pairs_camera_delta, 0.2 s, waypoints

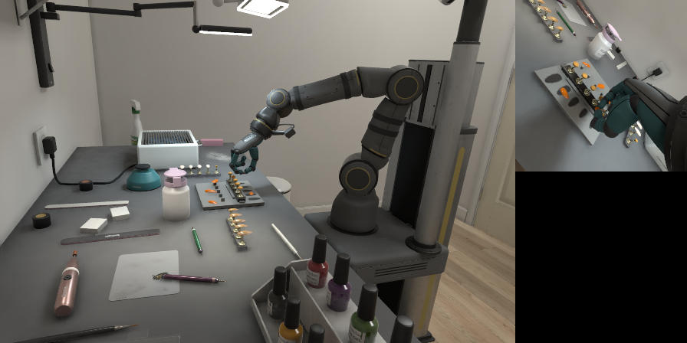R -39 8 928, -6 95 30, -88 8 -46, 0, tips 14 30 91, 15 47 92, 5 37 57. Base. Camera 1093, 4 -95 -31

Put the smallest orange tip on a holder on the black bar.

position x=-2 y=-1 z=+0 rotation rx=-0.2 ry=+5.5 rz=+1.9 thumb thumb_x=+0 thumb_y=+2 thumb_z=-1 index index_x=+0 index_y=-2 index_z=-1 middle middle_x=+0 middle_y=+0 middle_z=+0 | base forward=+0 left=+0 turn_left=+0.0
